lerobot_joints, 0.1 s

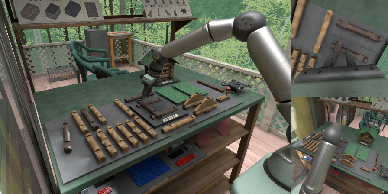R joints 6 39 26 84 -11 44 -7, 666 163 87, 24 21 -95, 46 -88 -8, 37. Torso joints 474. Camera -55 643 504, 75 -50 -44, -55 -83 0
{"j1.pos": 5.7, "j2.pos": 38.6, "j3.pos": 26.2, "j4.pos": 84.4, "j5.pos": -10.7, "j6.pos": 43.7, "j7.pos": -7.4, "grip.pos": 34, "t1.pos": 473.7}

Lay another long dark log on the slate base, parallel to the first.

{"j1.pos": 10.4, "j2.pos": 41.7, "j3.pos": 31.2, "j4.pos": 81.1, "j5.pos": -9.8, "j6.pos": 44.4, "j7.pos": -18.8, "grip.pos": 34, "t1.pos": 473.7}
